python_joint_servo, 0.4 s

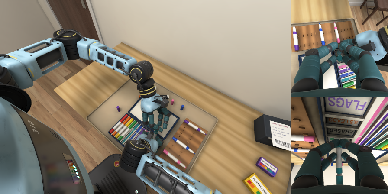R joints 71 36 -112 134 23 -79 4, 350 -52 828, 49 15 -86, -29 96 0, 0, tips 19 -6 130, 19 7 131, -19 12 132, -19 -14 132. L joints 75 34 -88 106 -78 55 -118, 387 -50 925, -17 -62 -76, -98 8 16, 4, tips 19 9 131, 19 -11 130, -19 -13 131, -19 14 131. Torso joints 692. Base. Camera 225 -176 1431, 35 43 -83, 75 -67 -3
right.servo_j([1.245, 0.632, -1.958, 2.342, 0.408, -1.376, 0.072])
right.gripper.move(0.000)
right.move_thumb(0.019, -0.006, 0.130)
right.move_index(0.019, 0.007, 0.131)
right.move_middle(-0.019, 0.012, 0.132)
right.move_ring(-0.019, -0.014, 0.132)
left.servo_j([1.302, 0.599, -1.538, 1.855, -1.367, 0.955, -2.058])
left.gripper.move(0.004)
left.move_thumb(0.019, 0.009, 0.131)
left.move_index(0.019, -0.011, 0.130)
left.move_middle(-0.019, -0.013, 0.131)
left.move_ring(-0.019, 0.014, 0.131)
torso.move(0.692)
base.move(0.000, 0.000, 0.000)

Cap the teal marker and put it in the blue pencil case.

right.servo_j([1.245, 0.631, -1.958, 2.341, 0.409, -1.375, 0.072])
right.move_thumb(0.019, -0.005, 0.130)
right.move_index(0.019, 0.004, 0.129)
right.move_middle(-0.019, 0.005, 0.129)
right.move_ring(-0.019, -0.006, 0.129)
left.servo_j([1.330, 0.604, -1.512, 1.862, -1.340, 0.987, -2.046])
left.gripper.move(0.018)
left.move_thumb(0.019, 0.017, 0.131)
left.move_index(0.019, -0.017, 0.131)
left.move_middle(-0.019, -0.017, 0.131)
left.move_ring(-0.019, 0.016, 0.131)
